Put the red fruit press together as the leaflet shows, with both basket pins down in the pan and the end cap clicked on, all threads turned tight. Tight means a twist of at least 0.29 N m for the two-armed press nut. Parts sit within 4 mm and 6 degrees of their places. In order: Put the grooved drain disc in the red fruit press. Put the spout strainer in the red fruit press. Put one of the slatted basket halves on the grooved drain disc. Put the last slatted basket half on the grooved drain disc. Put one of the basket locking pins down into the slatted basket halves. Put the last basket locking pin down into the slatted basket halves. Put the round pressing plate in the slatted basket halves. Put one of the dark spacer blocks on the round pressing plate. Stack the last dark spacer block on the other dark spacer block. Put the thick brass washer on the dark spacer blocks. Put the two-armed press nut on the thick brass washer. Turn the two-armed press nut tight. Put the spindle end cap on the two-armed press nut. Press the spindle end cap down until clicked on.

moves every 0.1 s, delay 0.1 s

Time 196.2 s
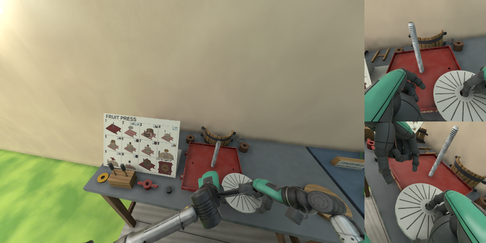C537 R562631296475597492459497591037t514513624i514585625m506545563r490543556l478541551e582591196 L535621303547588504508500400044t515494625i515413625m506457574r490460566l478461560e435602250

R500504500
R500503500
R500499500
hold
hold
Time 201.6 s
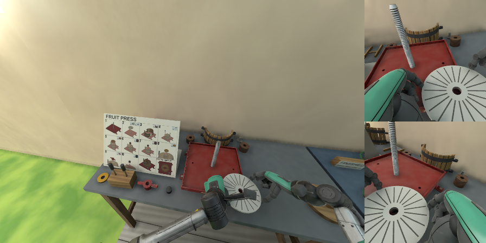C537 R575632308454589496492500600046t513505624i514588625m506543574r490540566l479539560e581596205 L542632305547588504508500400045t514494625i514411625m506457574r490460566l478461560e441603249

Lt501485499i502517499m500500497r500500497
R498497500 L502497499t502485499i502517499m500500497r500500497l501499497
R497493500t504503501 L503492499t502490499i502509500m500500497r500500497
R496484500t505504501 L504482500t502497500i501502500m500500497r500500497l501500498e503497507
R495473501t506504501 L502472501t502500500i501500500m500500497r500500497l500500498
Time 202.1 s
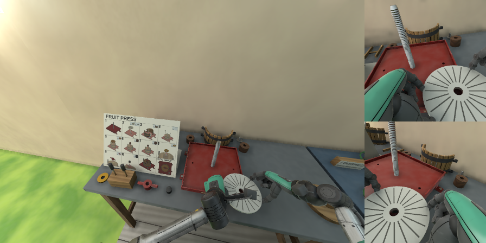C537 R575631308454589496492500600046t512504624i514588625m506543574r490540566l479539560e582596205 L542631305546588504508500400033t513486624i514420625m506456570r490460562l479460556e441603249

R494461503 L501460502t503502500i501499500m500500497r500500497l500500498
R493452505t507504501 L500452504t504503500i502499500r500499498l500499498
R493447506e513499515 L499447505t504504501i502499501m500499500r500499500l500499500e510493516
R492446506500500501500t508504500i502498501 L498445506i502499501m500500502r500499502l500500501e512491519
R491446508t505502500i502497501 L497445507m500500503r500500503l500501502e512488522
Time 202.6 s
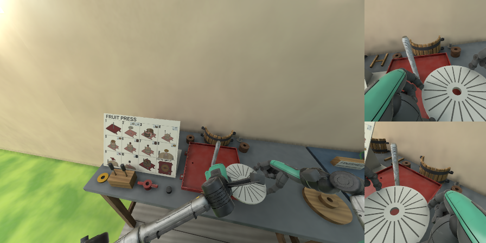C537 R574613310454589497492500600045t513506625i514588625m506543574r490540566l479539560e586594208 L541612307547588504509500400038t512489624i513415625m506456567r490459559l479459554e444600254

R489446511t503507500i502490500m500500499r500500498l500500499 L496446510t503502500i502501500m500500503l500501502e507482531
R485451517t502514500i502483499m500500497r500500497l500500497 L491451516m500500503r500500502l501501502e502480532
R479460525t502520499i502479498r500500497 L485460525i502501500e498483526
R473473533t503516499i502487500m500500497r500500497l501500497 L479472533r500500502l500500501e492486519
R470485538t504508500i502495501m500500497r500500497 L476484538m500500501l500500501e478482522
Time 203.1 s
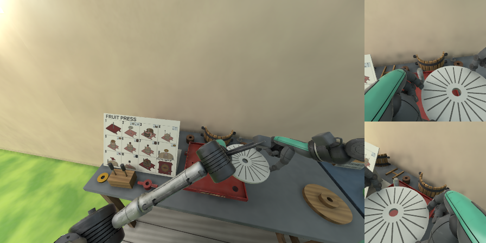C537 R569588317454589497493500600036t511511624i514580625m506543571r490540564l479539557e596591223 L536588314546589504508500400041t510492624i513414625m506456571r490459563l479461557e446593267

R469493540t504502500i502499500m500500497r500500497l501501498 L474493540i502499500e467478525
R469498539t505499500i502500500m500500497r500500497l500500498 L474497540m500500501e469481520
R473500534t505498500i502501500m500500497r500501498l500501498 L478499534l500500501e479489510
R479500526t505498500i502502500m500501499 L484499526e488494504
R486499515t504497500m500500501r500501501l500500501 L491499515
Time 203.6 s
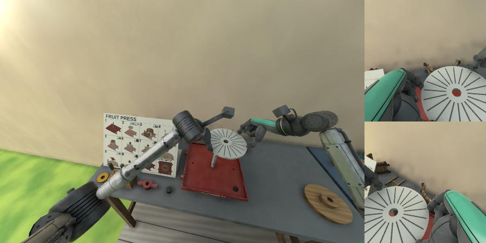C537 R556585336454589496492500600035t511512624i513582625m506544567r490540560l479540554e601586244 L523584333546589503508500400042t510492624i513414625m506456572r490459564l479461558e434584276

R492499506i501502501m500500503r500501502l500500502 L497499506
Rt504497501m500500503r500500503l500499503
Ri502502500m500500503 Lt504501500
Ri502501500r500500502
R497501500t504498500m500500502l500500501 L502501499
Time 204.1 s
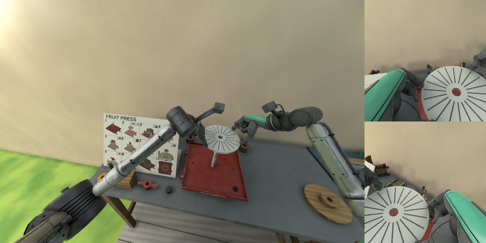C537 R553585340454589497492500600039t511509624i513584626m506544570r491541562l479539556e599586248 L520584337546588504508500400042t511492624i514414625m506456572r490459564l478461558e432584276

R497507500500501500500i501501500 L503507500500499499500
R497513500r500500501l500500501 L503513500
R497514500m500500501 L503514500
R497514500500500501500 L503513499
R497517500 L503516499
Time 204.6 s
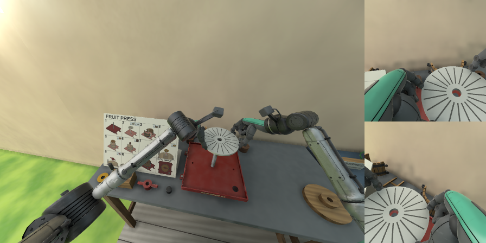C537 R553589340454589497493500600041t511508624i514585625m506544572r491541564l478539558e599587247 L520588338547588504509500400042t510492624i514413625m506456572r490459564l478461558e432585275

R497523499l501500501 L502523499
R497531499 L502531499501500500500
R497539499r500500501 L503539498
R498543499 L503542498e495509487
R498544499m500500501 L503543499e495508488
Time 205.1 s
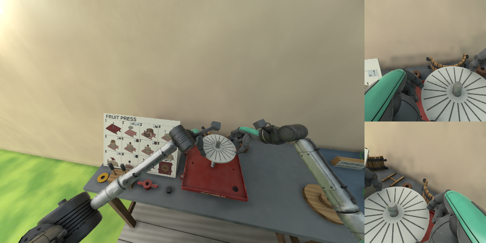C537 R553602341454589497494500600041t511508624i513586625m506544572r491541564l479539559e596590241 L520601338546589505510500400042t510492624i514413625m506456572r490459564l478461558e430589270

R498544499 L502543499
R498545499 L502544498
R498542499 L502542498
R498538499 L503538499
R498530500 L503530499
